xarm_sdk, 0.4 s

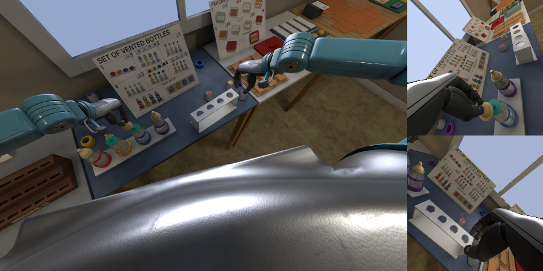R 451 -264 222, 1 0 -100, 93 37 1, 24, tips 15 27 124, 22 66 126, 4 66 125. L 434 212 189, 0 1 -100, -91 42 0, 3, tips 15 -37 124, 22 -52 126, 4 -57 125. Base. Camera 96 -15 644, 41 -10 -91, -25 -97 0
right.set_servo_cartesian([450.6, -263.9, 222.0, 179.6, -0.1, 111.4])
right.set_gripper_position(212)
right.move_thumb(15.3, 27.3, 124.4)
right.move_index(21.6, 66.2, 125.9)
right.move_middle(3.7, 66.2, 124.9)
left.set_servo_cartesian([434.3, 212.1, 188.8, 179.8, 0.3, -115.0])
left.set_gripper_position(24)
left.move_thumb(15.0, -36.6, 124.2)
left.move_index(21.8, -52.2, 125.6)
left.move_middle(4.5, -56.5, 125.4)
base.move(0.0, 0.0, 0.0)

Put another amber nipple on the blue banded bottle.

right.set_servo_cartesian([448.9, -300.7, 203.3, 179.8, 0.2, 110.1])
right.set_gripper_position(213)
right.move_thumb(15.3, 26.9, 124.4)
right.move_index(21.5, 66.3, 125.9)
right.move_middle(3.7, 66.3, 124.9)
left.set_servo_cartesian([431.9, 197.6, 188.8, 180.0, 0.1, -115.7])
left.set_gripper_position(0)
left.move_thumb(17.0, -45.6, 122.2)
left.move_index(20.7, -47.5, 123.8)
left.move_middle(4.2, -53.5, 124.0)
base.move(0.3, -0.1, 0.0)
